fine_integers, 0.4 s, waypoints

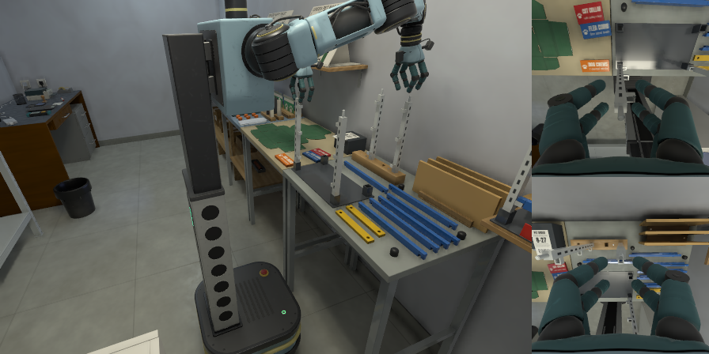R 621 -98 1158, 18 0 -98, 0 -100 0, 32, tips 18 -24 131, 19 24 131, -19 24 131, -19 -24 131. L 340 147 1103, 3 -1 -100, 0 -100 1, 38, tips 19 27 131, 19 -27 130, -19 -25 131, -19 25 131. Base. Camera -193 -855 1350, 31 83 -47, 93 -36 -3
62079,-9837,115756,31257,-26,2812,3165,1842,-2395,13105,1857,2391,13090,-1857,2398,13079,-1857,-2389,13078,34008,14667,110271,31340,-65,481,3818,1857,2728,13148,1857,-2710,13048,-1857,-2495,13078,-1857,2481,13106,0,0,0

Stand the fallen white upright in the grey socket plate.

62090,-9845,115750,31252,-26,2807,3193,1842,-2390,13108,1857,2395,13085,-1857,2412,13075,-1857,-2401,13074,34010,14671,110969,31340,-66,483,3469,1857,2532,13146,1857,-2582,13027,-1857,-2506,13092,-1857,2500,13122,-2,5,1
